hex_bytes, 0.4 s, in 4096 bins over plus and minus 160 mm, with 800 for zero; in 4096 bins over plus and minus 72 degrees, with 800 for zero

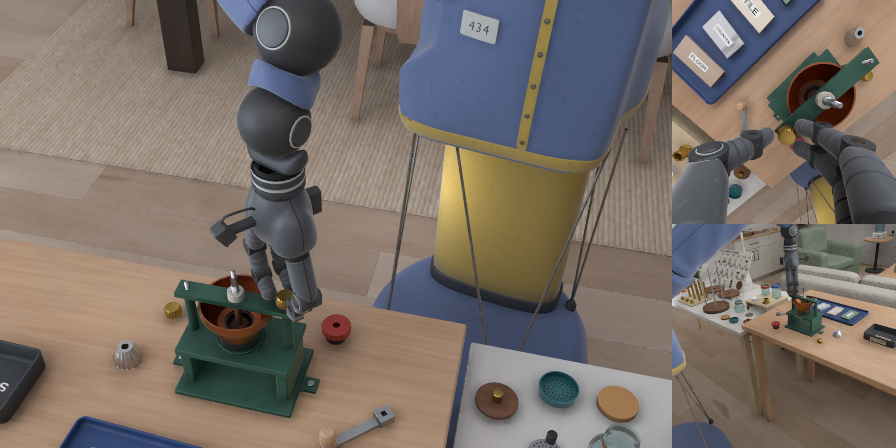R -65 739 691, 0 100 0, -48 0 88, 25, tips 0 -24 176, 15 23 178, -15 23 178. Camera 925, 0 67 74, 100 0 0

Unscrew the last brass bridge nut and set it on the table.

8268087FB7FA7FECD4D61800800800800800800800800800
